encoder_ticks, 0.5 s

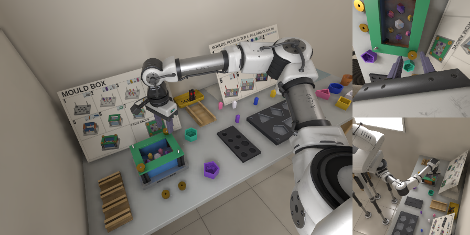R joints 38 110 -87 105 -71 87 135, 698 141 129, 1 0 -100, 92 39 0, 45. Torso joints 555. Base. Camera 237 259 597, 70 -25 -67, -43 -90 -11
2478,3295,1054,3248,1243,3040,3579,45,555,0,0,2048

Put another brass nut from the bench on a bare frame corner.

2454,3249,1156,3353,1239,3112,3113,45,554,0,0,2048
